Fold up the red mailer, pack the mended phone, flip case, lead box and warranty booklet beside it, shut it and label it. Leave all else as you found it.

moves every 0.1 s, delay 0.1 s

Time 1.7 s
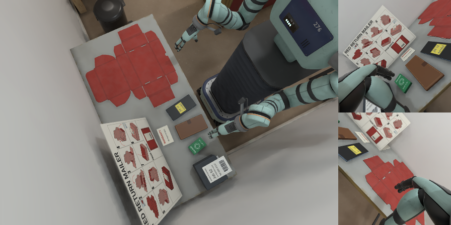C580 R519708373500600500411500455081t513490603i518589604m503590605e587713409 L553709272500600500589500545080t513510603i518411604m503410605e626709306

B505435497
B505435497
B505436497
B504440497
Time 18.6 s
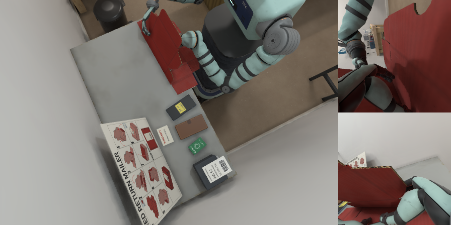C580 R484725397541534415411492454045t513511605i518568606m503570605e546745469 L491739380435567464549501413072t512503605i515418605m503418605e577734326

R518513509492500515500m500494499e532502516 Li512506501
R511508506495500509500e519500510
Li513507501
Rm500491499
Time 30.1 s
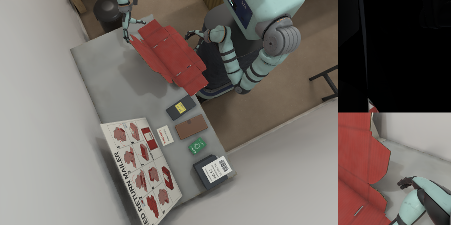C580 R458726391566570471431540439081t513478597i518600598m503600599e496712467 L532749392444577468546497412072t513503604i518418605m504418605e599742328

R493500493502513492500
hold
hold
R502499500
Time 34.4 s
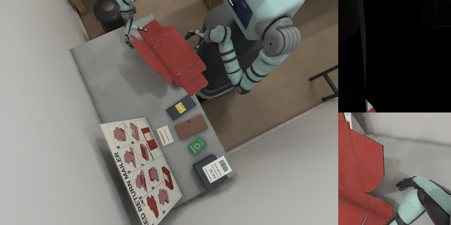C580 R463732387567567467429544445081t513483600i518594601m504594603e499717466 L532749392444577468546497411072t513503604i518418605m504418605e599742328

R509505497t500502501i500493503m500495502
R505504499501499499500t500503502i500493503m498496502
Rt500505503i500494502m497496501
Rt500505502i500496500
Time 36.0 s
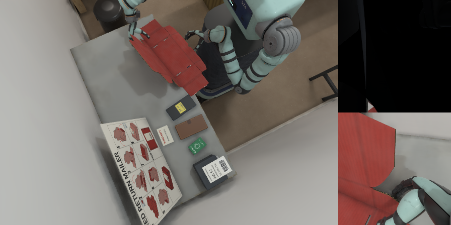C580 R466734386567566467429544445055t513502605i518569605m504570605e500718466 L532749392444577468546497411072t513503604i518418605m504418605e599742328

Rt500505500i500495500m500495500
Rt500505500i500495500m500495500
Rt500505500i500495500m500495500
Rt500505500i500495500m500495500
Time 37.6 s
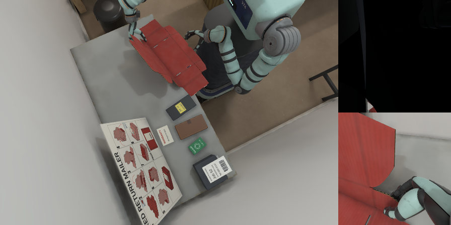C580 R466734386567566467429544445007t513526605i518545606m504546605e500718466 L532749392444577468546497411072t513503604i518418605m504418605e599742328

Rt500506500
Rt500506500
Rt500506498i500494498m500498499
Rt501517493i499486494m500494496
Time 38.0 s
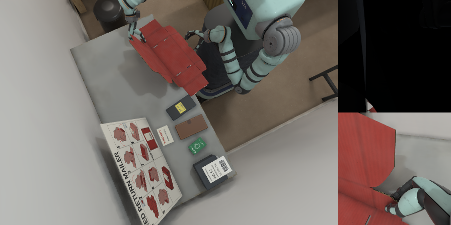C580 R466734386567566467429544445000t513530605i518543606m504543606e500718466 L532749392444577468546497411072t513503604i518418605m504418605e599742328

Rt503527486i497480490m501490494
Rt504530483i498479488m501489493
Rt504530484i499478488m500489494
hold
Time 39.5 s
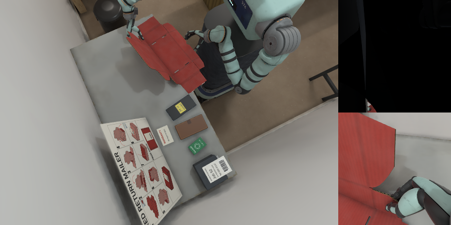C580 R463734391567566466428544446000t513531604i518540605m504541605e500717469 L532749392444577468546497411072t513503604i518418605m504418605e599742328

R501498513500507500500
R502498513500508500500
R502498513500508500500
R502498513500508500500
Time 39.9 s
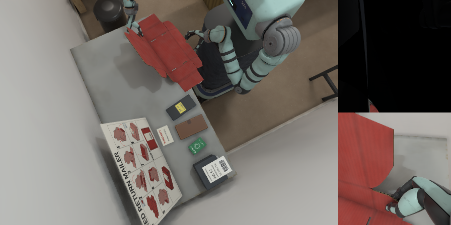C580 R463734396562566458422544455000t513531604i518540605m504541605e503719476 L532749392444577468546497411072t513503604i518418605m504418605e599742328

R502499510500507500500
hold
hold
hold
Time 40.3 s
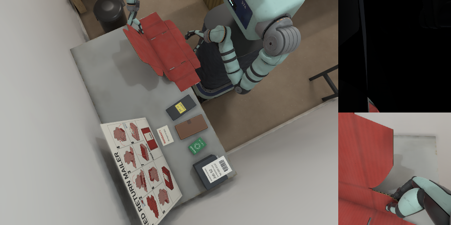C580 R463734399559566454420544460000t513531604i518540605m504541605e505720479 L532749392444577468546497411072t513503604i518418605m504418605e599742328

R502498500500502500500
R503498500500504500500
R503498500500504500500
R502499501500503500500
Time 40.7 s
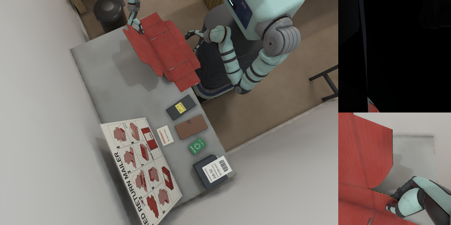C580 R463734399557566451418544464000t513531604i518540605m504541605e506720480 L532749392444577468546497411072t513503604i518418605m504418605e599742328

R502499501500503500500t505530484i497480489
R502499500500504500500
R502499500
hold
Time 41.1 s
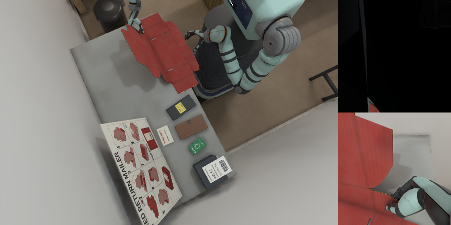C580 R463734399555566449417544467000t513531604i518541605m504541605e507721481 L532749392444577468546497411072t513503604i518418605m504418605e599742328

hold
Rt503524489i498484492m500492496
Rt501508498i499495498m500497499
Rt500499500i500501500m500501500
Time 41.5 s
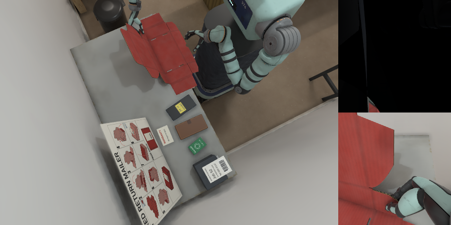C580 R463734399555566449417544467000t513530605i517541605m503542605e507721481 L532749392444577468546497411072t513503604i518418605m504418605e599742328

Rt500499500
Rt500499499i500501500m500502499
Rt500498499i500502500m500503499
Rt500495499i500508500m501508500
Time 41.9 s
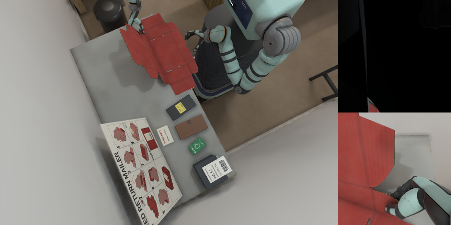C580 R463734399555566449417545467004t513528604i518544605m503545604e507721481 L532749392444577468546497411072t513503604i518418605m504418605e599742328

Rt500490500i500517500m500512501
Rt500486501i500518500m500514501
Rt500484501i500518500m500515501
Rt500483500i500516500m500517500
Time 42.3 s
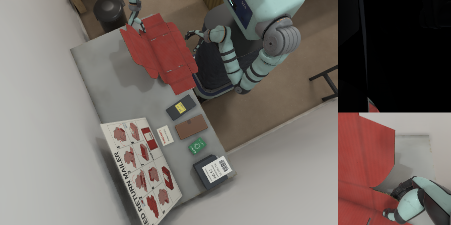C580 R463734399555566449417544467033t513515605i518562605m504559606e507721481 L532749392444577468546497411072t513503604i518418605m504418605e599742328

Rt500482500i500517500m500518500
Rt500483500i500517500m500520500
Rt500482497i500514499m500520499
Rt500483494i500517495m499525495
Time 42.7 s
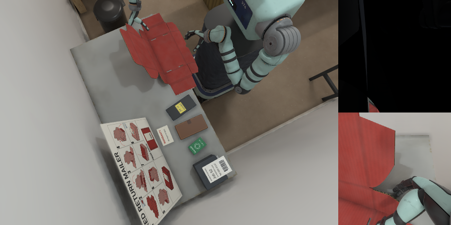C580 R464734399555566449416544467079t513491603i518585605m505579606e507721481 L532749392444577468546497411072t513503604i518418605m504418605e599742328

Rt502482491i500517492m499528491
Rt498489494m498527490
Rt499496497m497527488
Rm496523489
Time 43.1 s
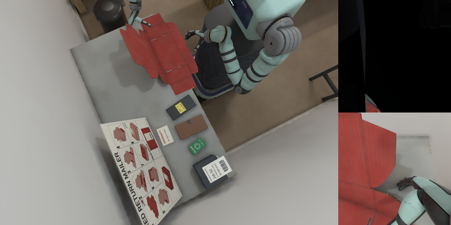C580 R464733399555566449416543467081t512477597i518600598m507597599e507721481 L532749392444577468546497411072t513503604i518418605m504418605e599742327

Rm496519491
Rm495515493
Rm494511496
R499501501m493509497
R494496505m493507499
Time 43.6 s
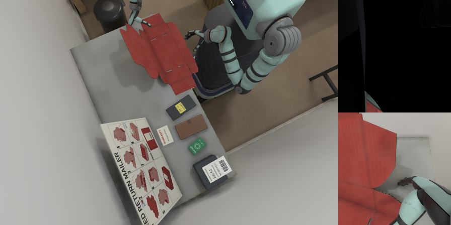C580 R464733399554567449416543467081t512478597i518600598m508607594e507721481 L532749392444577468546497411072t513503604i518418605m504418605e599742327

R489489510m492504500
R488484513501500499500m491499501e492489502
R490482513501499500500m498492504
R496484511500494503500m503490505
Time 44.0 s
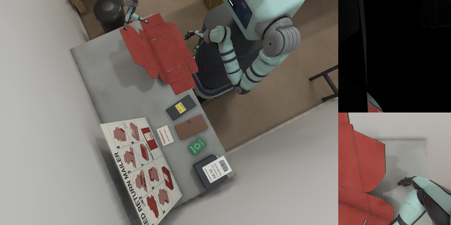C580 R459729403555567450416544467081t512478597i518600598m499611594e504716482 L531749392444577468546497411072t513503604i518418605m504418605e599742327

R501488511499488506500m504491504 L501500500
R507491510498482510500 L500504499499500501500
R512493509498478513500 L499508498
R515494509498476513500e503504501 L498510498499500502500
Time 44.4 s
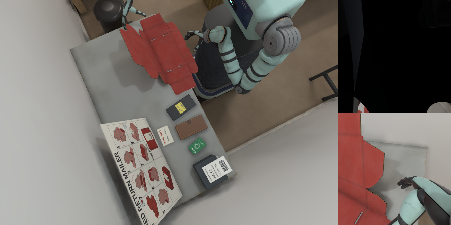C580 R460724409556574462422531445081t513479597i518600598m503601599e504715485 L531751392444576468547497412072t513503604i518418605m504418605e600742326

R516494509497475513500 L499509498
R516494509497475514500 L500505499500500501500
R516495508498475514500 L501501500500500501500
R517496504498474514500 L501499500
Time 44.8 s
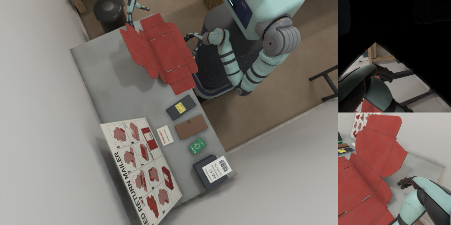C580 R466723413551583478440515421081t513479597i518600598m503601599e505716486 L530754391442575467547497412072t513503604i518418605m504418605e600742325

R518497498497474514500e500504493
R518499489497475513500e499507485
R518500480498475513500e496507479
R519501474498475514500
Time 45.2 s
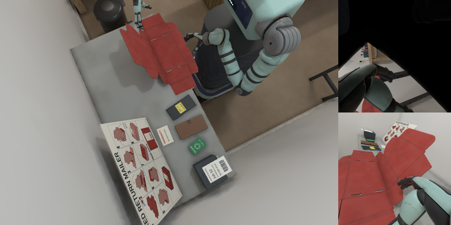C580 R473723411538592492473502404081t513479597i518600598m503601599e505719481 L530754391442575467547497412072t513503604i518418605m504418605e600741325

R520502471497475514500
R520502470497475514500
R520503470498475514500e498507470
R520504470498476513500e500508468
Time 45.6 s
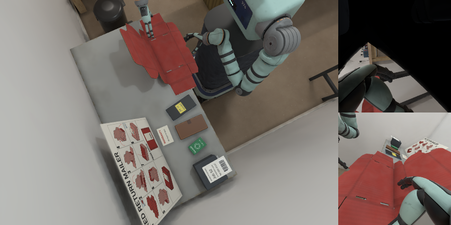C580 R481725399519598499512497401081t513479597i518600598m503601599e504722470 L530754391442575467547497412072t513503604i518418605m504418605e600741325

R519506469497478512500
R517513464498483509500
R515517462499489506500e511511463
R510511476499495504500
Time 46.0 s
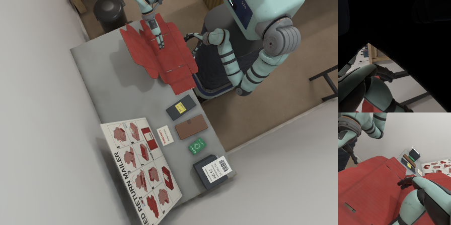C580 R488730384503600500541499409081t513479597i518600598m503601599e506725455 L531754391442575467547497412072t513503604i518418605m504418605e600741325

R504503492
R501499500
hold
hold
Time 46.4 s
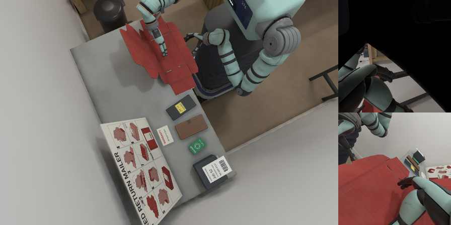C580 R489732380500600499544499410081t513479597i518600598m503601599e507726453 L531754391442575467547497412072t513503604i518418605m504418605e600741325

hold
R501504500 L499499497
R502510500500501500500 L496499496500501500500
R502512500 L495499495
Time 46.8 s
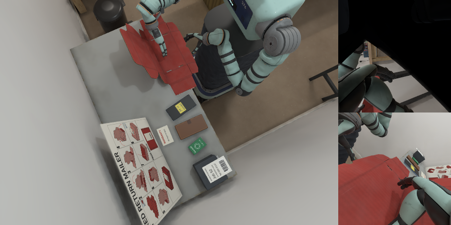C580 R489734380501600499544499410081t513479597i518600598m503601599e509728453 L530754390442575467546497412072t513503604i518418605m504418605e599741324

R501512500500501500500 L496499495500501500500
R501511500
R501511500 L500499499
R501511500e509507496
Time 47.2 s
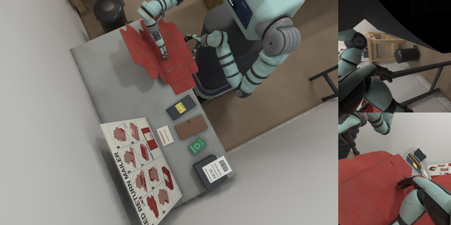C580 R489740379501600499542499409081t513479597i518600598m503601599e512730453 L528754389442575468545497411072t513503604i518418605m504418605e599740322

R501511500t500498499i500499501e509507496
R501511500t500503502i500496502m500497502e506505497
Rt501509505i500493503m501496503
Rt501513506i500491503m501494503
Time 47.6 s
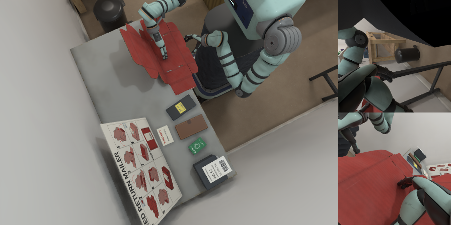C580 R490741379501600497542497409081t512477596i518599599m502601597e514731452 L529754389442575468545497411072t513503604i518418605m504418605e598740322

Rt501512505i500493503m501495503
Rt501511505
Rm501496503
Rt501510504i500495502 L499498500
Rt501509504i500496502m501496503
Rt501507503i500497501m501497502
Rt501506503
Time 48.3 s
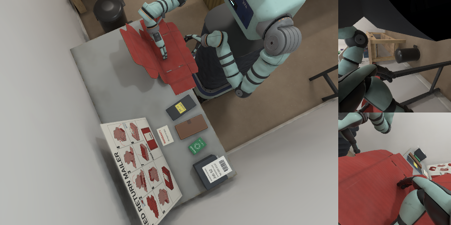C580 R490741379500600498542498409081t512478596i518598598m503601597e514731452 L528754389442575468545497411072t513503604i518418605m504418605e598740322

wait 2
Rt501508504i499496502 L498495499
Rm501496503 L496491498
Ri499495502 L497488499
L498485499
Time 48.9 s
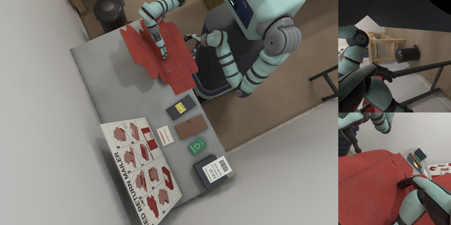C580 R490741379500600498542498409081t512478597i518598599m503601597e513731452 L527752389442575468545497411072t513503604i518418605m504418605e597740322

Ri500496502 L497481498e492498501
Rt501507503 L496478496e490498502
L494476494
L491475493
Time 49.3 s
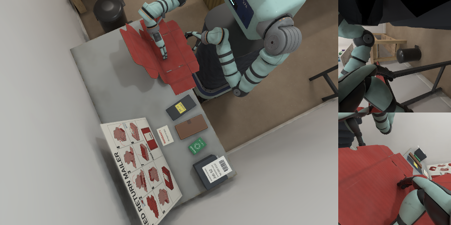C580 R490741379500600498542498409081t512478596i518598599m503601597e514731452 L527744388441575468544497410073t513503604i518418605m507417605e593739323

Rt501506503i500497501m501497503 L488475492m496502500
L486476491m496503500
L483478490500499501500m496504500
L481482489500499502500m495504501
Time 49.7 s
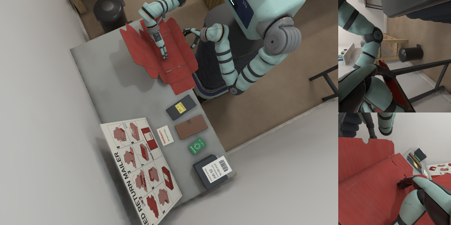C580 R490741379500600498542498409081t512478597i518598598m503601597e514731452 L522734385441575468544497410073t513503604i518418605m506416605e586738325

L477487487
L475493487500498503500m495504501
L475501487m495503500
L476507488499499502500
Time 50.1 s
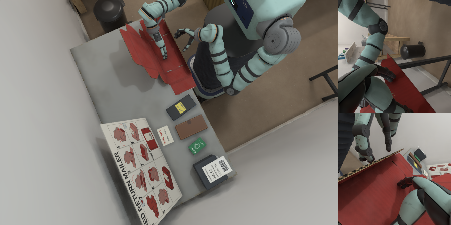C580 R490741379500600498542498409081t512478597i518598598m503601597e514731452 L513730381439573468544497410071t513503604i518418605m503419605e581734322

L480510489
L485511491500499500500
L489509493i499500500m499499501
L490509494499498499500
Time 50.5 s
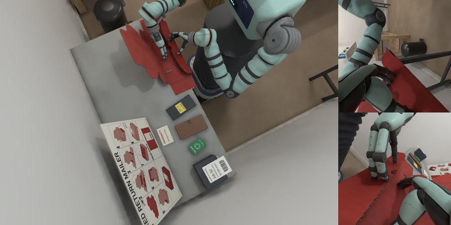C580 R490741379500600498542498409081t510478597i517598599m501601597e514731452 L508732378438572469543499410071t513503604i519417605m500420605e581733319

Li498501500m500498500
hold
Li498502500
Li498502501m501497501
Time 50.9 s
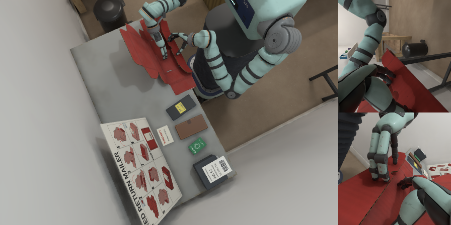C580 R490741379500600498542498409081t510478597i517598599m501601597e514732452 L507732378437572471542500409071t513503604i519417605m500421605e581733318

Lm502496501
Li497502501
Rt503505502 Lm503496501
hold
Li497503500m504496500
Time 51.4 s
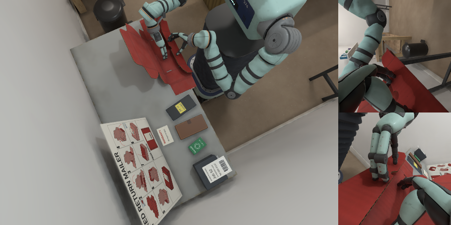C580 R490741379500600497542498409081t510478597i517598599m501601597e514732452 L507732378437572471542500409071t513503604i519418605m501420605e581733318

Li496503500m504495500
Lm504495500
Rt502505503
Li496504501m504496501
hold
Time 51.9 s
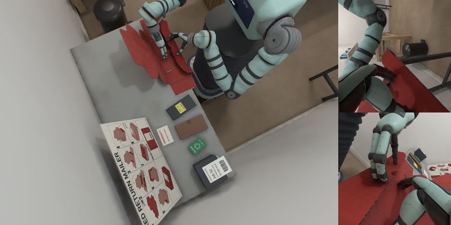C580 R490741379500600498542498409081t510478597i517598599m501601597e514731452 L507732378437572471542500409072t513503604i518417605m503419605e581733318

Lm503495501
Li498505501m503495501
Rt502505502m502497502
Ri500498501 Li498506501
Rt502504502
Rt502505502 Li499506501
hold
Lm502494501
Rt502506503 Li499507501
